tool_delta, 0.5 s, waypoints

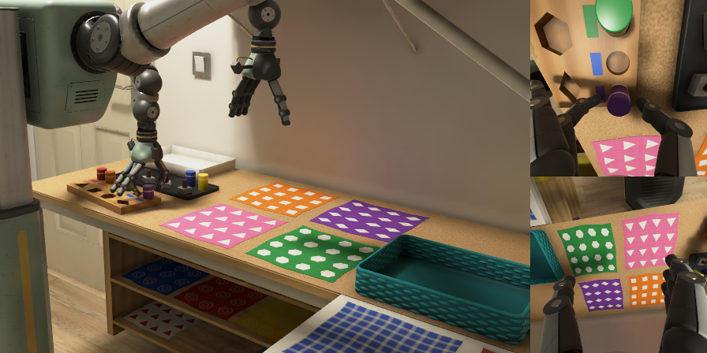R -3 263 1431, -1 100 0, -77 -1 64, 126, tips 0 -75 145, 23 74 147, 0 74 147, -23 74 147. L -330 542 1691, 0 100 -1, 77 1 64, 51, tips 0 35 145, 23 -101 131, 0 -33 147, -23 -102 129. Base. Camera 1373, 1 28 96, 100 -3 0

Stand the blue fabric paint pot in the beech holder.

R500500500501500499500 L500500491500500500501t500501500i500498498m500501500r500500500
